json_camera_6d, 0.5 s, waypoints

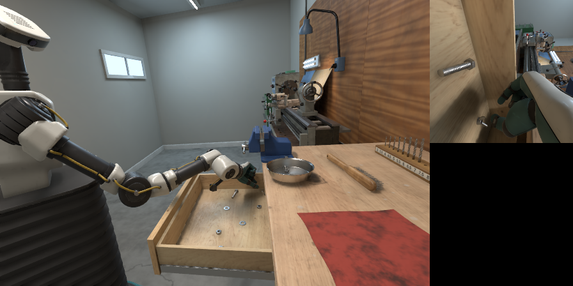R 176 177 913, 78 57 24, -2 -36 93, 10, tips 15 29 124, 15 64 125, 7 43 74, -10 40 66, -22 39 59. Camera 1203, -10 -96 -26
{"arm": {"position": [0.176, 0.177, 0.913], "rotation": [-0.624, 0.733, 0.271, -0.023, -0.363, 0.931], "gripper": 0.010, "thumb": [0.015, 0.029, 0.124], "index": [0.015, 0.064, 0.125], "middle": [0.007, 0.043, 0.074], "ring": [-0.010, 0.040, 0.066], "little": [-0.022, 0.039, 0.059]}}

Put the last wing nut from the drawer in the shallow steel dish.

{"arm": {"position": [0.189, 0.195, 0.909], "rotation": [-0.626, 0.739, 0.247, -0.057, -0.360, 0.931], "gripper": 0.010, "thumb": [0.015, 0.029, 0.124], "index": [0.015, 0.065, 0.125], "middle": [0.006, 0.043, 0.074], "ring": [-0.010, 0.040, 0.066], "little": [-0.021, 0.039, 0.059]}}
